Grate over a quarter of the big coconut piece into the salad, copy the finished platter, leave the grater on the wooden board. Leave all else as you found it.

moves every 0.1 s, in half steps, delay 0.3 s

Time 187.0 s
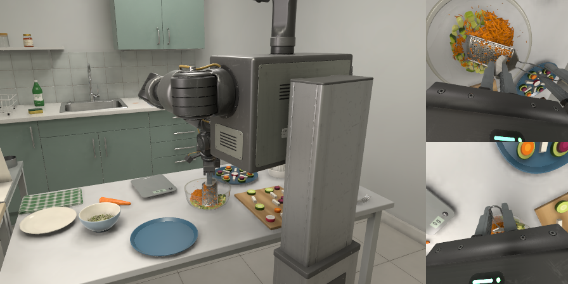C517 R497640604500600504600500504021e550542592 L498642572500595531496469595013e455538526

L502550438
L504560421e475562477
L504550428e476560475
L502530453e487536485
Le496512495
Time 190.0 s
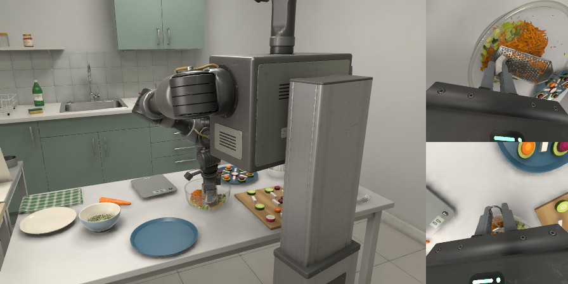C517 R497640604500600504600500505021e550542591 L498654556500595531496469595013e450550521

hold
L499498498
hold
hold
hold
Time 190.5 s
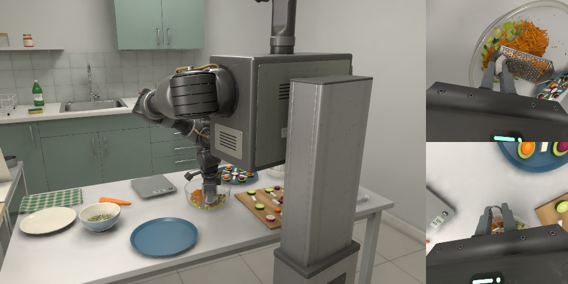C517 R497640604500600504600500505021e550542591 L498654556500595531496469595013e450550521

L499472530
L496444561
L496446579
L498472572
L500506518
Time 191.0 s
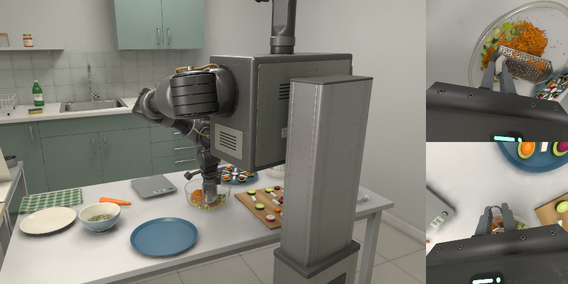C517 R497640604500600504600500505021e550542591 L498652558500595531496469595013e450548522

L502534456e489522491
L501552423e484536485
L502546428
L500502479
L499458535
